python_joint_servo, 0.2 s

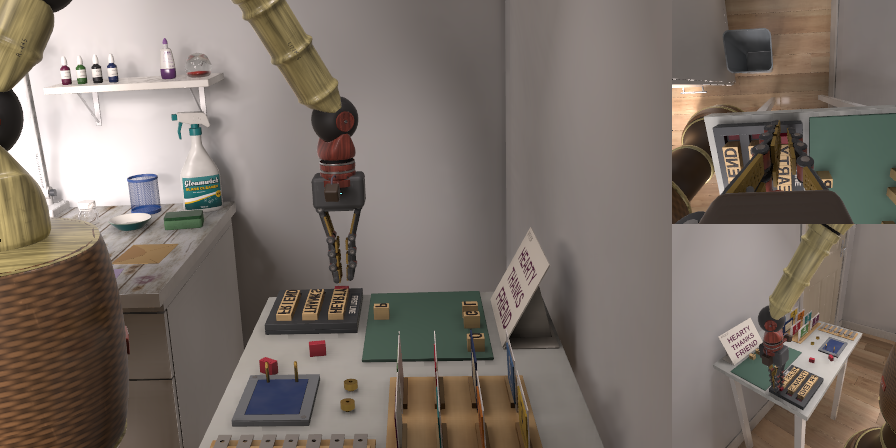R joints -10 31 31 88 0 30 -57, 602 103 58, 0 0 -100, 92 -39 0, 10. Torso joints 238. Base. Camera 178 -1300 550, 27 92 -27, 95 -30 -6
arm.servo_j([-0.177, 0.533, 0.533, 1.541, -0.004, 0.530, -0.991])
arm.gripper.move(0.010)
torso.move(0.238)
base.move(0.000, 0.000, 0.000)

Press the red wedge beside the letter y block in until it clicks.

arm.servo_j([-0.178, 0.541, 0.536, 1.535, -0.002, 0.523, -0.992])
arm.gripper.move(0.000)
